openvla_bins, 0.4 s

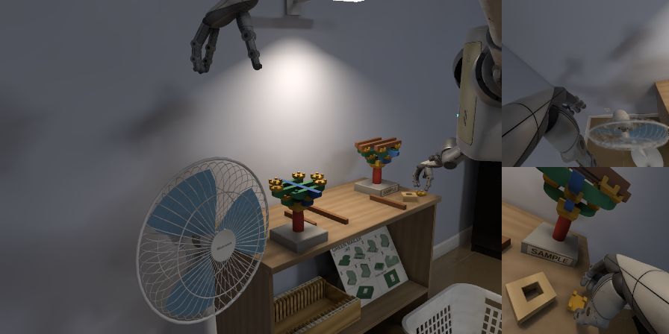R 789 87 1793, -7 96 28, -27 -29 92, 42, tips 14 22 134, 26 80 135, 7 80 136, -11 43 71. L -43 -211 800, 5 97 25, 94 4 -35, 104, tips 9 10 133, 25 -112 135, 6 -113 135, -11 -113 131. Base. Camera 629, -5 -97 -26

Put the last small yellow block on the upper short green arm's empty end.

128 128 128 128 128 128 104 128 128 128 128 128 128 128 128 128 128 128 128 128 128 128 128 128 128 255 128 128 128 128 128 128 128 128 128 128 128 128 128 128 128
